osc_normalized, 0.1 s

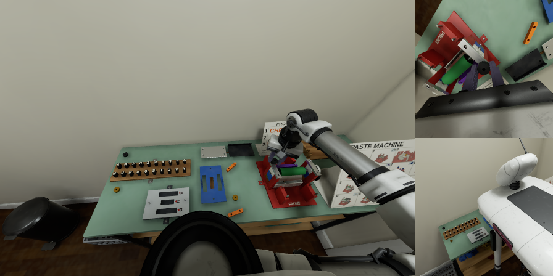R 560 -321 156, 1 0 -100, 49 87 1, 27. Base. Camera 249 -6 656, 68 -5 -73, -8 -100 0

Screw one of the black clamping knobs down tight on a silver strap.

[0.000, 0.000, -0.015, 0.000, 0.000, 0.000, 0.70, 0.000, 0.000, 0.000]
